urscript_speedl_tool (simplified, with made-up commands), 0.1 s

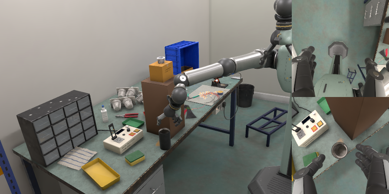R 50 693 1223, -27 86 44, 93 13 33, 81, tips 0 -50 145, 23 48 147, 0 48 147, -23 48 147. L 542 354 1046, 0 100 0, -72 0 70, 126, tips 0 76 145, 23 -74 147, 0 -74 147, -23 -74 147. Camera 870, -4 40 92, 99 10 0

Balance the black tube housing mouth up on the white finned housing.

right: speedl(in_tool([-0.021, -0.015, 0.053, 0.00, 0.00, 0.00]), a=5)
right: rq_move(90)
right: set_thumb([0.000, 0.000, 0.000])
right: set_index([0.000, 0.000, 0.000])
right: set_middle([0.000, 0.000, 0.000])
right: set_ring([0.000, 0.000, 0.000])
left: speedl(in_tool([0.000, 0.000, 0.000, 0.00, 0.00, 0.00]), a=5)
left: rq_move(0)
left: set_thumb([0.000, 0.000, 0.000])
left: set_index([0.000, 0.000, 0.000])
left: set_middle([0.000, 0.000, 0.000])
left: set_ring([0.000, 0.000, 0.000])
